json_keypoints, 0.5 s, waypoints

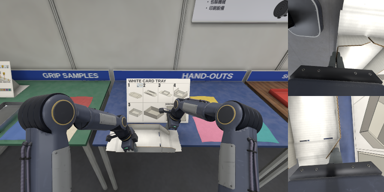R 611 -142 832, 9 26 -96, 100 -2 9, 0. L 469 46 834, 0 -34 -94, 100 0 0, 2. Base. Camera 60 0 1510, 80 0 -61, 0 -100 0
{"right": {"points": [600.0, -173.1, 947.2, 600.7, -141.6, 830.9, 620.6, -142.0, 832.7]}, "left": {"points": [469.7, 87.1, 946.4, 480.4, 45.8, 833.6, 458.2, 45.9, 833.7]}, "base": [0.0, 0.0, 0.000]}

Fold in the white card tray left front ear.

{"right": {"points": [593.2, -164.5, 947.4, 589.9, -133.0, 831.2, 609.9, -133.3, 832.3]}, "left": {"points": [470.0, 87.2, 946.3, 479.6, 45.9, 833.6, 459.6, 45.9, 833.6]}}
